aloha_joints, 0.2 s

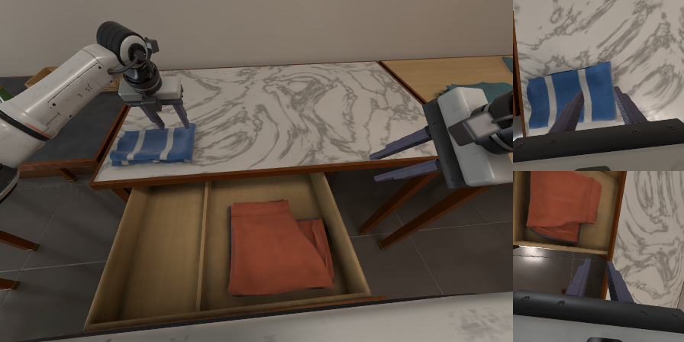R joints 68 88 -53 140 -91 77 -40, 376 -283 326, 41 18 -90, 91 1 42, 34. L joints 74 27 -62 72 -123 90 37, 650 203 250, 32 1 -95, 1 -100 -1, 64. Torso joints 319. Base. Head -5 52. Camera 145 -6 636, 61 -5 -79, -9 -100 0
[1.288, 0.474, -1.082, 1.252, -2.142, 1.563, 0.654, 0.50, 1.195, 1.545, -0.928, 2.448, -1.595, 1.345, -0.695, 0.27, 0.319, 0.000, 0.000, 0.000, -0.089, 0.906]

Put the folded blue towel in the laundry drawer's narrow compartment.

[1.301, 0.381, -1.139, 1.177, -2.195, 1.574, 0.677, 0.50, 1.195, 1.544, -0.928, 2.449, -1.594, 1.346, -0.695, 0.27, 0.319, 0.000, 0.000, 0.000, -0.090, 0.906]
